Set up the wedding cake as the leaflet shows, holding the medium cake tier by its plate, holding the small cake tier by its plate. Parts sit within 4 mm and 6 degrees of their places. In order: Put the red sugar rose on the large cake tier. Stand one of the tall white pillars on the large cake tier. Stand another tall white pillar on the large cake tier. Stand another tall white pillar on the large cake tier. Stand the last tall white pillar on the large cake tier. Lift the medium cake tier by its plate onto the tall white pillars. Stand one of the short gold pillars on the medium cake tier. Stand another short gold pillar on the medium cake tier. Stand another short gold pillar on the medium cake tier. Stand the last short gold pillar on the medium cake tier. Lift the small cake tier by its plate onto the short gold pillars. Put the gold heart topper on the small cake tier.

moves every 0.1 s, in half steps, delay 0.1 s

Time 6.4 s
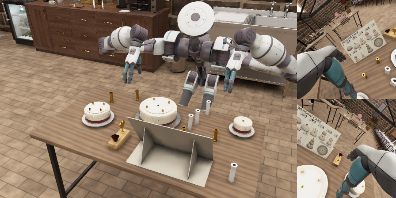C531 R480670596501600500456500410119t521486652i530630654m506630655e426661704 L609661553500600500544500590119t522514652i530370654m506370654e718666594

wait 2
R500502500 L500502500
Re501496503 Le505494504
hold
Re500490506 Le504490506
Re500490506 Le507488509
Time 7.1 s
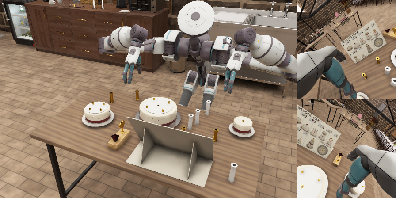C531 R480670596501600500456500410119t521486652i530630654m506630655e426660704 L609661553500600500544500590119t522514652i530370654m506370654e718665595

Re501486509 Le509482510
Re501486509 L500502500e509482510
R500504500e501486509 Le511482511
Re501484509 Le510480513
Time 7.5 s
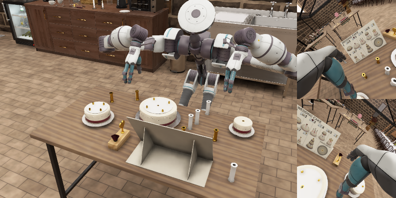C531 R480670596501600500456500410119t521486652i530630654m506630655e426658706 L609661553500600500544500590119t522514652i530370654m506370654e720662597

Re500480511 Le513476516
Re502478512 L500502500e514474514
Re502478512 Le514474514
Re501476513 L500502500e511470515
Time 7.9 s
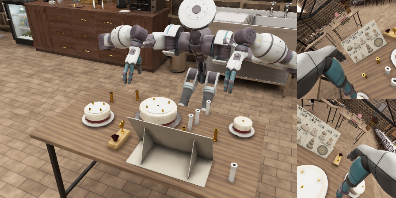C531 R480671596501600500456500410119t521486652i530630654m506630655e426654708 L609661553500600500544500590119t522514652i530370654m506370654e722657599

Re501476513 Le513468516
Re501476513 Le515466517
Re502474512 Le513466516
Re502472512 Le513466516
